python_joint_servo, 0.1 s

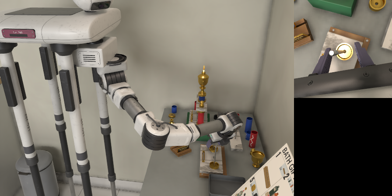R joints 54 76 -96 94 -73 80 -83, 705 55 62, -27 45 -85, 86 51 0, 52. Torso joints 666. Base. Camera 625 -1096 856, -19 88 -44, 98 20 -3
arm.servo_j([0.934, 1.320, -1.682, 1.637, -1.280, 1.390, -1.452])
arm.gripper.move(0.052)
torso.move(0.666)
base.move(0.000, 0.000, 0.000)

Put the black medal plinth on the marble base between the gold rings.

arm.servo_j([0.939, 1.347, -1.654, 1.660, -1.255, 1.410, -1.429])
